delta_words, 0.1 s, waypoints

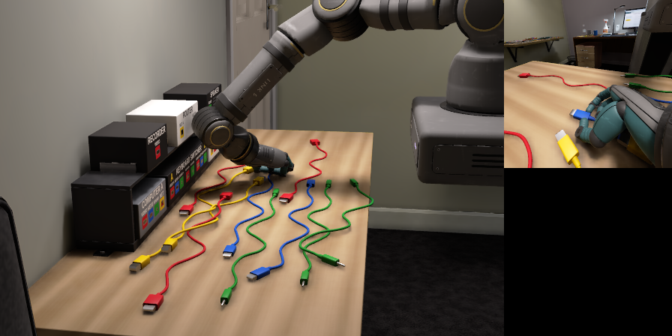R 38 405 1374, 3 69 72, 99 7 -11, 5, tips 15 27 90, 15 51 91, 5 37 56. Base. Camera 1165, 0 28 96, 100 1 0

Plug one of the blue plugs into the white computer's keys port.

R up 4 tipaway 0 close 5t501510496i502492496m500501496 B501500500
